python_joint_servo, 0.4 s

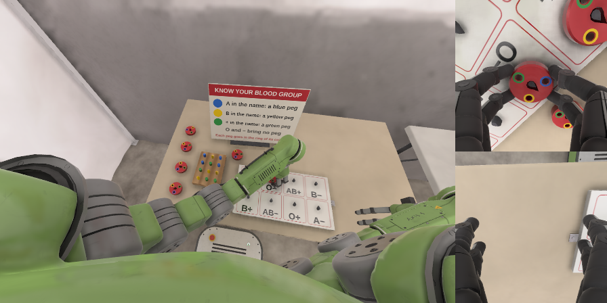R joints 60 -28 84 52 128 138 -22, 270 -527 109, 0 0 -100, 1 100 0, 126, tips 18 -74 147, 18 74 147, -18 74 147, -18 -74 147. L joints -46 14 25 64 133 130 36, 414 -150 32, 0 0 -100, 80 60 0, 41, tips 19 28 146, 18 -29 146, -18 -29 146, -18 29 146. Torso joints 731. Base. Camera 97 10 761, 49 8 -87, 16 -99 0
right.servo_j([1.049, -0.497, 1.462, 0.912, 2.232, 2.402, -0.384])
right.gripper.move(0.126)
right.move_thumb(0.018, -0.074, 0.147)
right.move_index(0.018, 0.074, 0.147)
right.move_middle(-0.018, 0.074, 0.147)
right.move_ring(-0.018, -0.074, 0.147)
left.servo_j([-0.804, 0.249, 0.440, 1.118, 2.319, 2.273, 0.622])
left.gripper.move(0.041)
left.move_thumb(0.019, 0.028, 0.146)
left.move_index(0.018, -0.029, 0.146)
left.move_middle(-0.018, -0.029, 0.146)
left.move_ring(-0.018, 0.029, 0.146)
torso.move(0.731)
base.move(0.000, 0.000, 0.000)

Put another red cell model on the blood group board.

left.servo_j([-0.804, 0.249, 0.437, 1.117, 2.323, 2.271, 0.623])
left.gripper.move(0.062)
left.move_thumb(0.019, 0.040, 0.146)
left.move_index(0.018, -0.040, 0.146)
left.move_middle(-0.018, -0.040, 0.146)
left.move_ring(-0.018, 0.040, 0.146)
